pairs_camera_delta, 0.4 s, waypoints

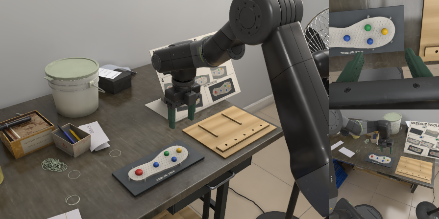R 55 35 1072, 0 86 51, 77 -32 55, 70. Base. Camera 1473, 0 -86 -51

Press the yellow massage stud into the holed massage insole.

position x=+1 y=-7 z=-6 rotation rx=-0.1 ry=+0.0 rz=+0.0 | base forward=+0 left=+0 turn_left=+0.0
